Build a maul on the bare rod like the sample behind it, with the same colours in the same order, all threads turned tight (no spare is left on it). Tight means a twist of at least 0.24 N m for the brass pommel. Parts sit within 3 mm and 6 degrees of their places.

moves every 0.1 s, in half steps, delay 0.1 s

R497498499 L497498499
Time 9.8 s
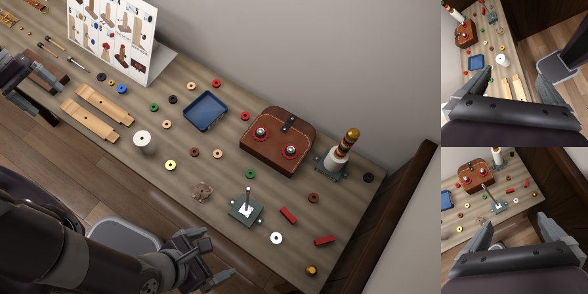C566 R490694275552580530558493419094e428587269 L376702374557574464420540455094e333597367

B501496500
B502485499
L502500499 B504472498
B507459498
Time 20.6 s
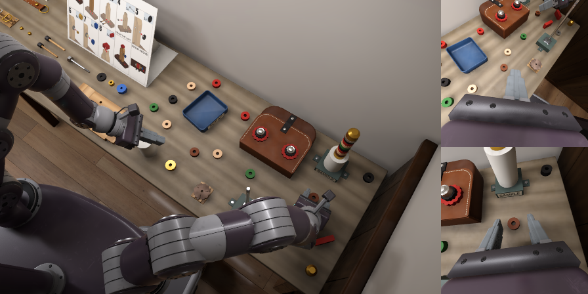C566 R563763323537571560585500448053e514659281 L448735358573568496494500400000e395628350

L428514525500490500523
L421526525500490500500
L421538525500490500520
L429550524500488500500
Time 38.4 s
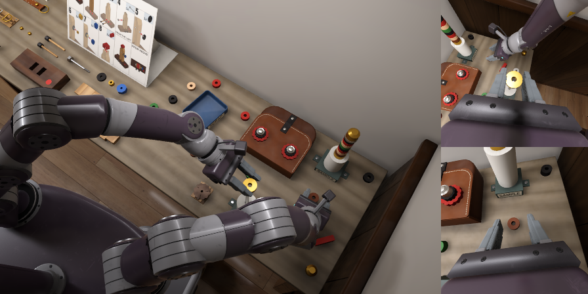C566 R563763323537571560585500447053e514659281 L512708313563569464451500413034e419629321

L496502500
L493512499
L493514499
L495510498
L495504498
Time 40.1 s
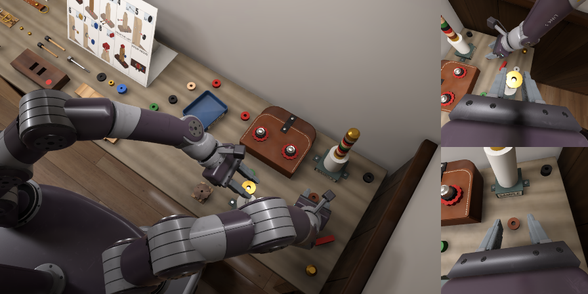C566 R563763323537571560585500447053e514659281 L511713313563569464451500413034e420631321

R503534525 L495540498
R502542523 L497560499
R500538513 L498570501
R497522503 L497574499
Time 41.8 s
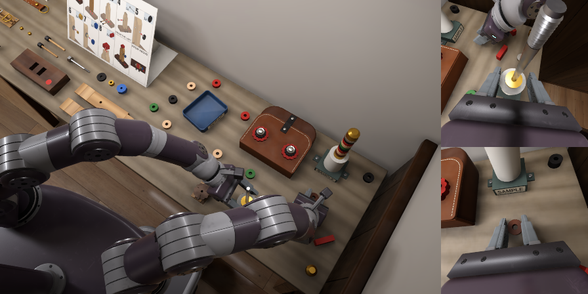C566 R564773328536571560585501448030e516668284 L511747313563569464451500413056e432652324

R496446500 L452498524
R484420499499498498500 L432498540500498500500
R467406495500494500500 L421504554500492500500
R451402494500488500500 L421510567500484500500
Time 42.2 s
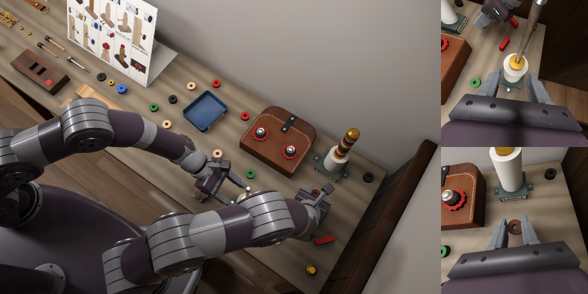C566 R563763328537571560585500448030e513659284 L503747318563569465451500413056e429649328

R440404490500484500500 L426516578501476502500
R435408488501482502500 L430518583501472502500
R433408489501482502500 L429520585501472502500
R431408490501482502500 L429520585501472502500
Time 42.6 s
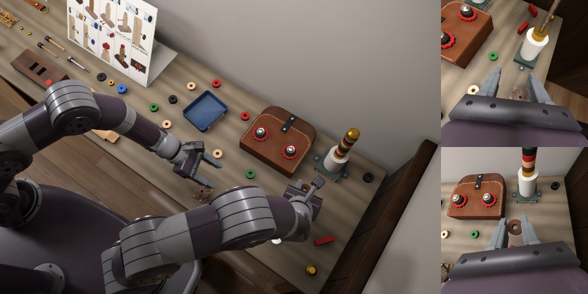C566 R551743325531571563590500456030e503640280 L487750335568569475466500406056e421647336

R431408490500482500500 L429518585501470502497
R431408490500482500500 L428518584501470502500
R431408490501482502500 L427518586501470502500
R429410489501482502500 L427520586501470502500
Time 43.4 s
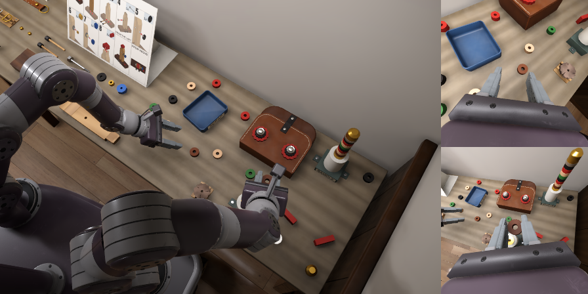C566 R520707320516571569597500477030e470612270 L457759372571571505508499400053e404651356

R447508489 L433518579501472502500
R473508495e490502498 L446514564501476502500e476508544
R490502498 L462510546501482502500
L478506528501490502500
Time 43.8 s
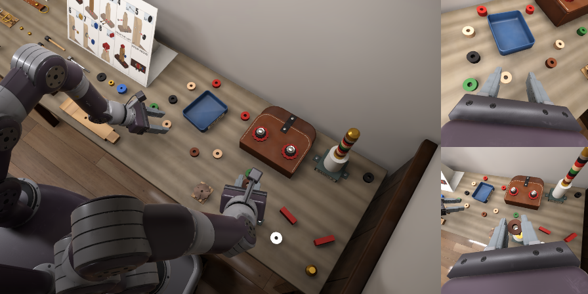C566 R509708318515571569598500479030e462610268 L442762389567571519528499404053e396653365

L488502512
L495498503
hold
L500498500500498500500
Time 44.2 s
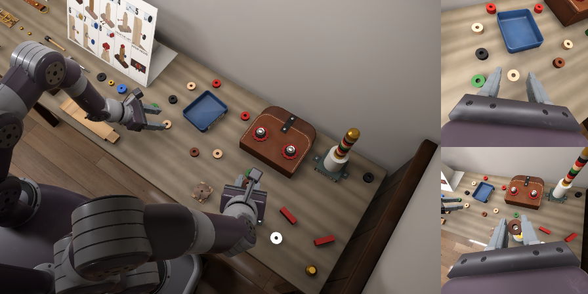C566 R509708318515571569598500479030e462610268 L440763392566572521531500405053e394654368

hold
hold
hold
hold
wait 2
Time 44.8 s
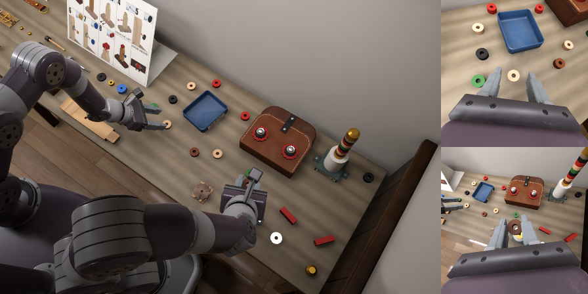C566 R509708318515571569598500479030e462610268 L440763392566572522532500405053e395654368

hold
hold
L499498498
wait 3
R498508496
R497516495
R497512495
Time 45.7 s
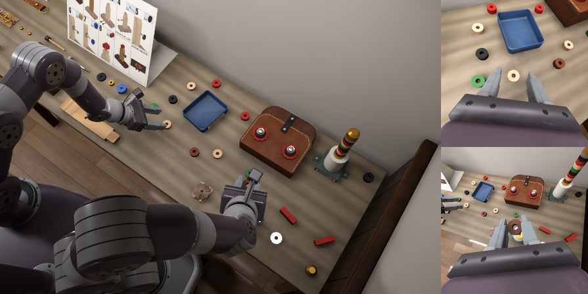C566 R509709318515571569598500479030e462610268 L440763392566572522532500405053e395654368

R498506496
R497504499
R497504499
R497506499
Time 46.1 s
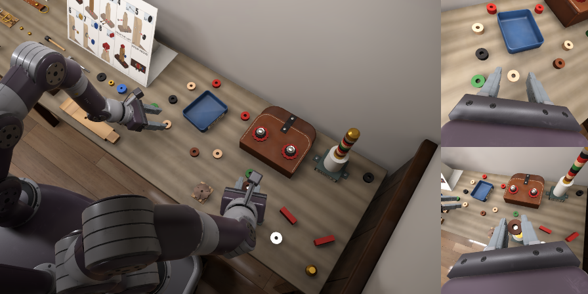C566 R509711318515571569598500479030e464612269 L440763392566572522532500405053e395654368

R499508498
R498506496
hold
hold
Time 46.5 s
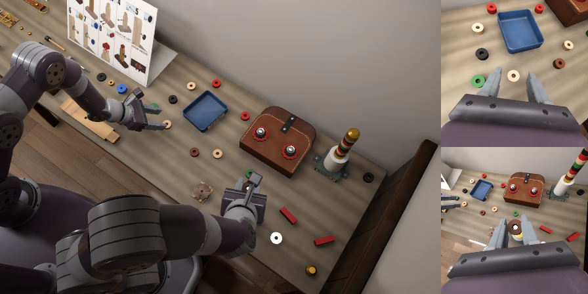C566 R509712318515571569598500479030e466612269 L440763392566572522532500405053e395654368

hold
R497522499 L512520501
R497550499500498500500e550526512 L524540504
R500572500e572540518 L522544505
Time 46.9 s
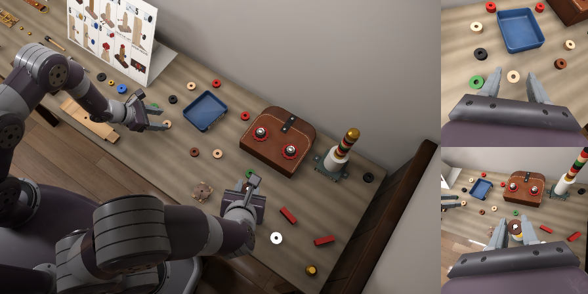C566 R508716318515571569598500480030e467613269 L442766392566572522532500405053e396656368

R499584498 L512540503
R497586497 L504524498
R494582496 L499506498502500499460
R496566495 L497498499502500499460
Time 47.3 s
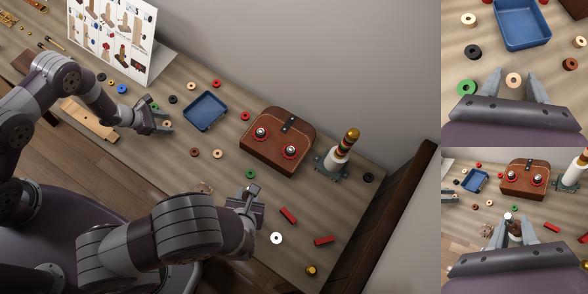C566 R509734318514571570598500480029e483624273 L445773393566572522532500405051e399664369

R497548497 L497498499500500500464
R497524497498500501500
R497506499498500501524
hold
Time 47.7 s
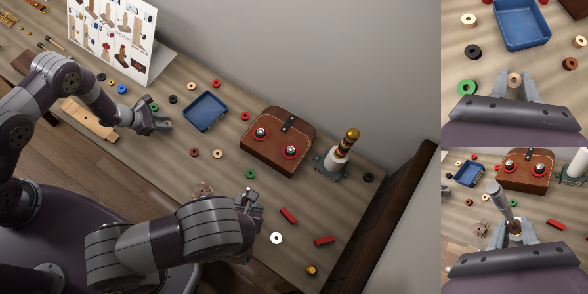C566 R509742318514571569598500480029e490633274 L445773393566572522532500405029e399664369

hold
hold
hold
hold
R492488477 L499474498
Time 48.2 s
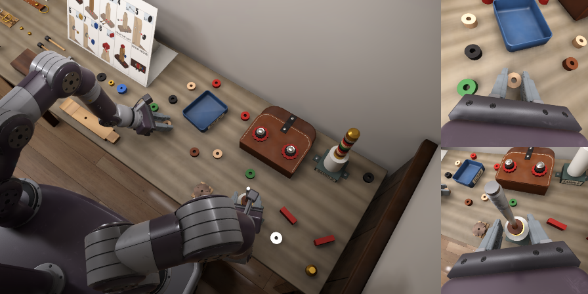C566 R509743318514571569598500480053e490634274 L445773393566572522532500405029e399664369

R490478454 L500448496
R500474434502502499500 L511428482500506500500
R517478426500506500500 L527418463500512500500
R551496443500512500500 L546424446500518500500
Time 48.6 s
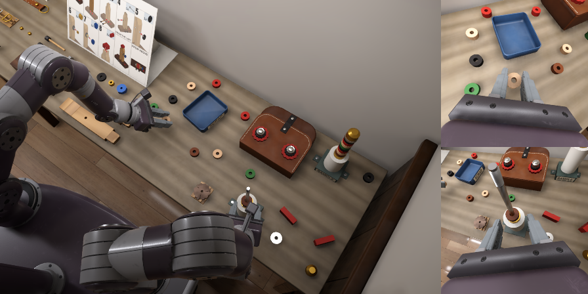C566 R509739307515571569598500479053e489630267 L446762391567572521529501404029e398655366

R585516470500518500500 L557434432499524498500
R605526494500520500500 L561440428499526498500
R605528509500522500500 L563442427498526501500
R600528520499522498500 L562442423498528501500
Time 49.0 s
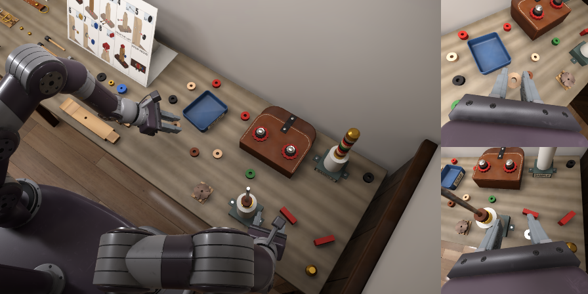C566 R527743302523571567594501467053e495634263 L459747376569572510513501401029e402642355

R596528531501522497500 L558440425499528498500
R594528541501524497500 L558438425499526498500
R591526549501524497500 L560440424499526498500
R586526553501524497500 L560440424499528498500
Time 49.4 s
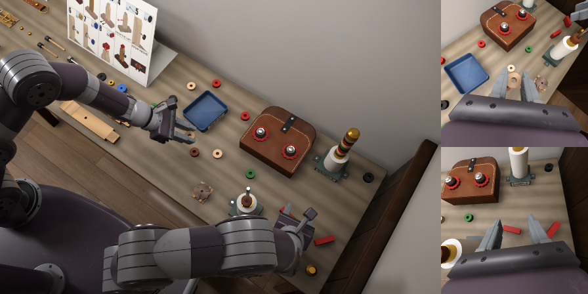C566 R548749310533570563588501452053e504643269 L472735360570572496494501400029e406633344

R583526556501524497500 L559440422498528501500
R580526558501522497500 L557440423498526501500
R573524554499520498500 L558440425499526498500
R559516543499518498500 L558440425499526498500
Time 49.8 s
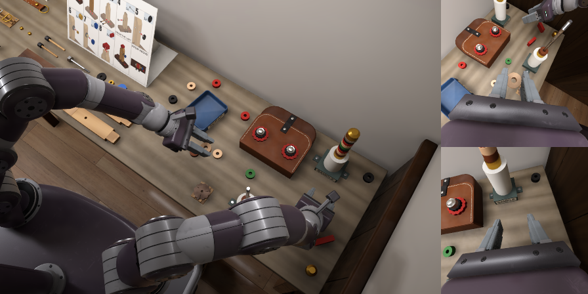C566 R566756322543570557579501439053e510653279 L485722344567572482475500403029e408627334

R543510531501514497500 L558440425500526500500
R524504518 L559444422500526500500
R510500508 L560452420499526498500
R503498503500502500500 L561472421499518498500
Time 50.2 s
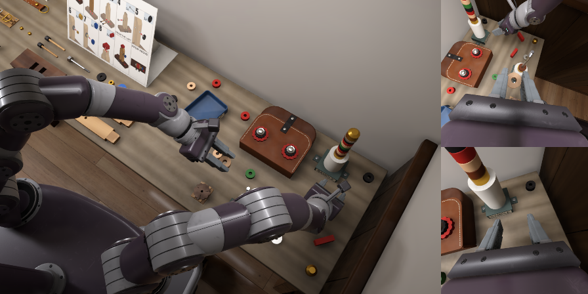C566 R574759328548570553574500433053e512659285 L498710328562572470456500410029e411624327

L558492429499510498500
L545506444
L531510462
L515506480
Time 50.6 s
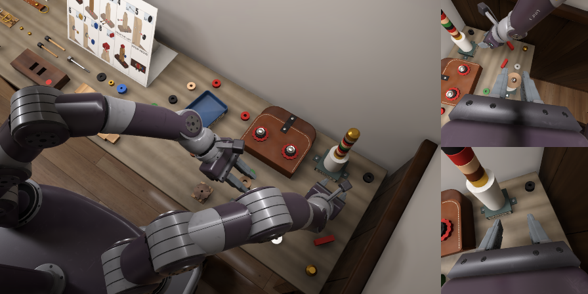C566 R575759328548570553574501432053e512660286 L510709314560572465450500413029e418629321

hold
hold
hold
hold
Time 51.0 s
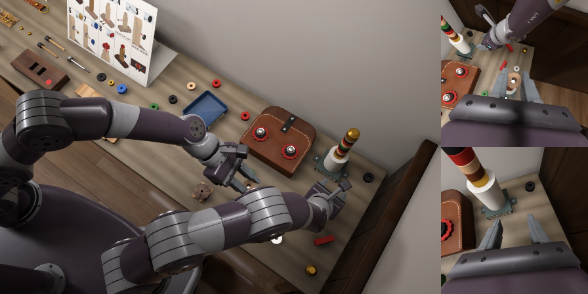C566 R575759328548570553574501432053e512660286 L511710313561572466450500413029e419630320

R497498499
L497500499
L497502499
L497504499
L497506499
L497508497
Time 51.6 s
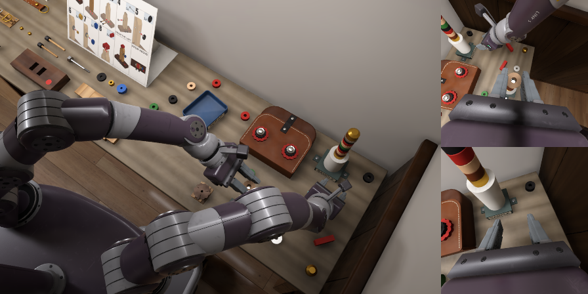C566 R575759328548570553574501432053e512660286 L511711313561572466450500413029e420630320

L497508497
L496508500
hold
L497500499
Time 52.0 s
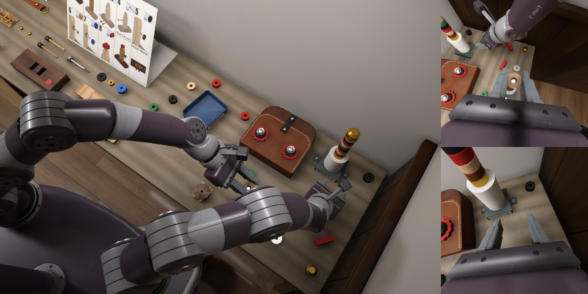C566 R575759328548570553574501432053e512660286 L511713313561572466450500413029e421631320

hold
hold
L497520499
L497544499
L497564499
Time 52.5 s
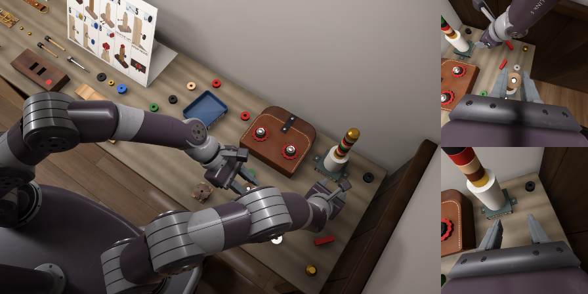C566 R575759328548570553574501432053e512660286 L511717313560572465450500413029e421632321

L497574499
L497578499
L496574500
L496556500
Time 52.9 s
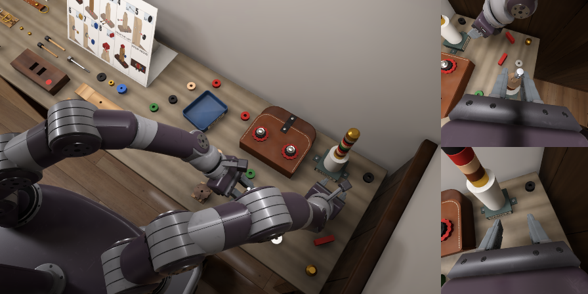C566 R575759328548570553574501432053e512660286 L511733313560572465450500413029e427641322

L496538500500500500524
L497520497
hold
hold
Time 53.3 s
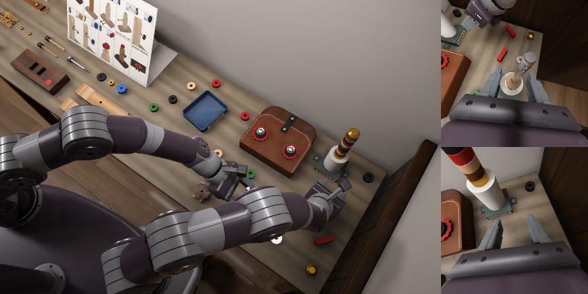C566 R575759328548570553574501432053e512660286 L511740313560572465450500413053e430647323

hold
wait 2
L478490510
L458480524
L443472539500498500500
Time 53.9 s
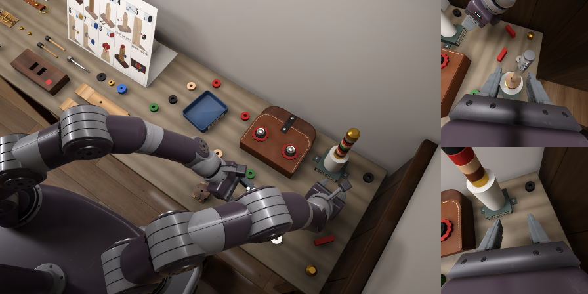C566 R575759328548570553574501433053e512660286 L510740313560572465450500413053e429646323

L437476555500494500500
L453494579499482498500
L473514598499472498500
L483524607500466500500
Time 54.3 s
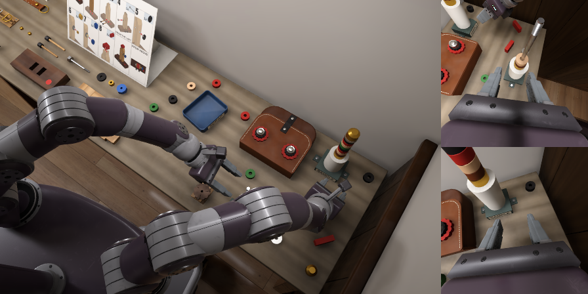C566 R575759328548570553574501433053e512660286 L499736326563571469456500410053e422640329

L485526606500464500500
L485526606499464498500
L483526607501466497500
L484526609502464499500
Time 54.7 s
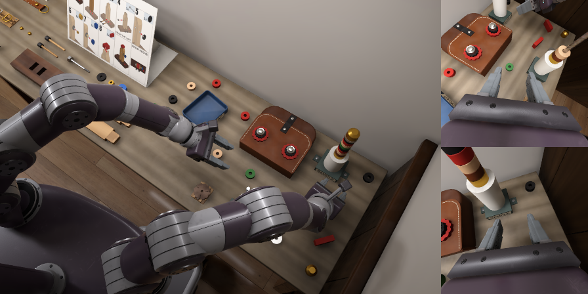C566 R575759328548570553574501433053e512660286 L496742349569571486480499402053e420644339

L484526609502464499500
L484526609501464497500
L484524609501464497500
L484524609502464499500
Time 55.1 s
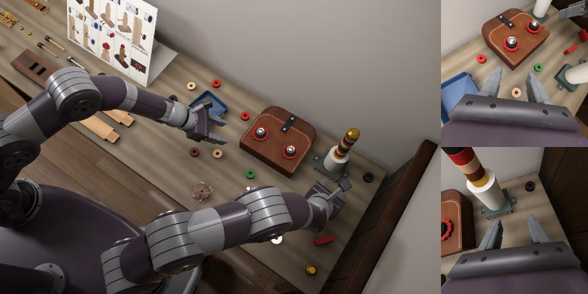C566 R575759328548570553574501432053e512660286 L493748372572570504506500400053e419651347

L484524609502464499500
L481526608501464497500
L479526609501464497500
L480524610502464499500
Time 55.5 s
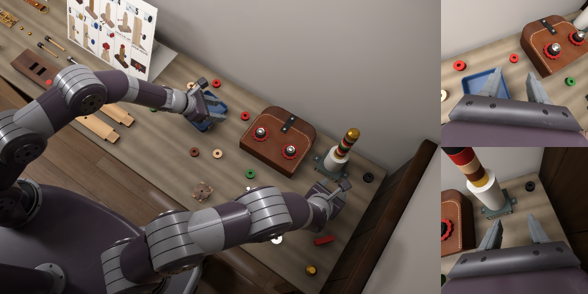C566 R575759328548570553574501432053e512660286 L490754396569569522531499405053e417659355

L482524609504464498500
L482522605504464498500
L482520599502466499500
Re499502503 L484516580502472499500e502546523
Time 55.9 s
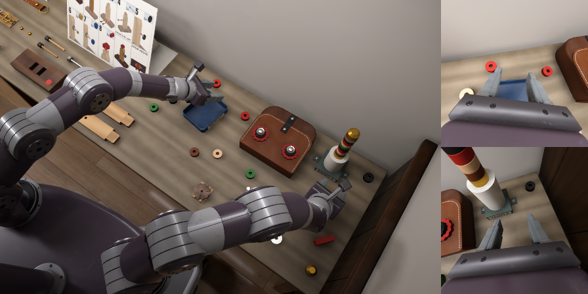C566 R575759328548570553574501432053e512660286 L487760419561569539554500416053e416671361

L487510559502478499500
L493504536
L495502518502494499500
hold
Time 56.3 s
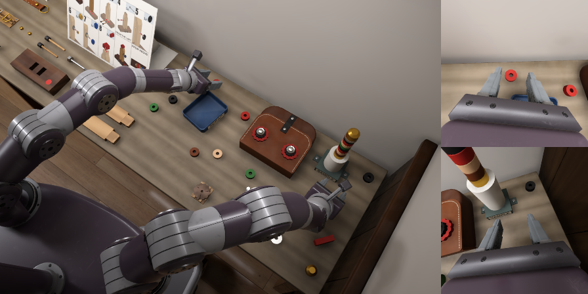C566 R575759328548570553574501433053e512660286 L485763432554569548566500425053e417678365

L498496501
hold
hold
L503510503
